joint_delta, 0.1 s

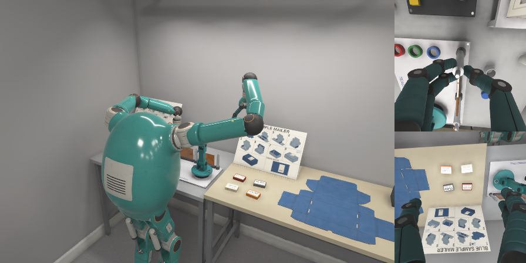R joints 108 110 -66 109 119 -113 -60, 306 -426 447, -1 1 -100, 0 100 1, 126, tips 0 -75 146, 12 74 147, -12 74 147. L joints 92 47 -89 86 -85 76 56, 499 148 119, -6 3 -100, 100 0 -6, 6, tips 0 12 145, 12 -14 146, -12 -8 146. Torso joints 477. Base. Camera -992 -867 985, 80 45 -40, 49 -87 1

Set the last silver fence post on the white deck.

Ri500500500m500500500 L493496497496494494500494t500490496i500511496m500506498
